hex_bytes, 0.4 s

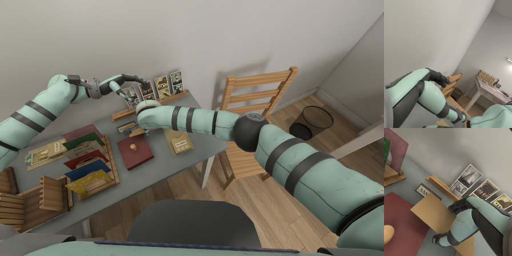R -197 539 356, -12 99 -8, -40 2 92, 47, tips 13 8 105, 18 70 106, 4 65 105. L -181 361 385, 91 27 -32, -33 0 -94, 67, tips 12 1 105, 18 -78 106, 4 -79 105. Base. Head 2 52. Camera 583, 0 84 55, 100 0 0

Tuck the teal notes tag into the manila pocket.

8257FB7008008008009908008008008008008008008008008008008008008008002BC800800800800800800800800800800800800800800
